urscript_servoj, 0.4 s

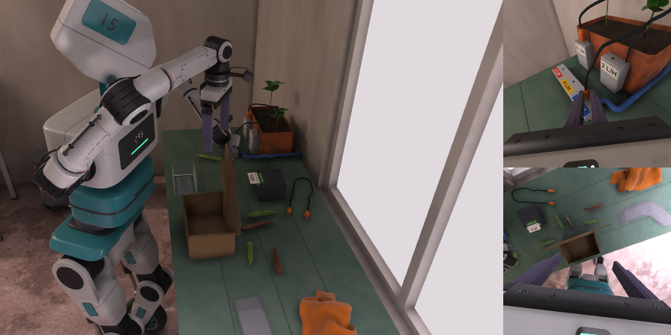R joints 140 -2 -101 69 -39 98 -110, 367 63 431, 0 0 -100, 0 -100 0, 128. L joints 82 100 -124 121 20 -87 -46, 234 663 59, 2 81 -59, 100 -3 0, 14. Torso joints 375. Base. Camera 749 -995 1052, -21 81 -54, 96 28 6
servoj([2.4391, -0.0397, -1.7591, 1.1991, -0.6876, 1.7068, -1.9247]) # right
rq_move(0) # right
servoj([1.4295, 1.7514, -2.1653, 2.1095, 0.3495, -1.5138, -0.8113]) # left
rq_move(226) # left
set_torso([0.375])
set_base([0.000, 0.000, 0.0000])

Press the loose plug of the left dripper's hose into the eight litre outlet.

servoj([2.4363, -0.0518, -1.7602, 1.1828, -0.6881, 1.7120, -1.9281]) # right
servoj([1.4164, 1.7325, -2.1789, 2.0710, 0.3786, -1.4580, -0.8017]) # left
rq_move(255) # left
set_base([0.000, 0.000, -0.0003])
